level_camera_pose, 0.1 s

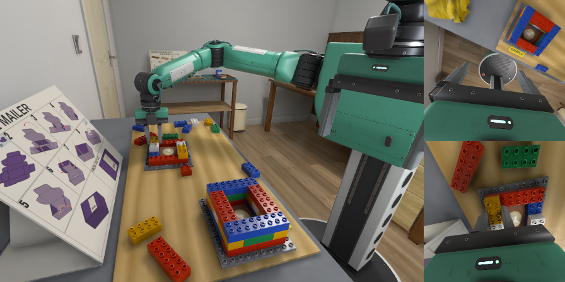R -207 337 722, 0 100 0, 98 0 22, 30. L 230 129 288, 0 100 0, -51 0 86, 110. Base. Camera 389, 1 42 91, 100 -3 0
R448584431500600500598500522030 L557532322500600500449500586110 B500500500

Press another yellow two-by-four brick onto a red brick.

R448585431500600500598500522046
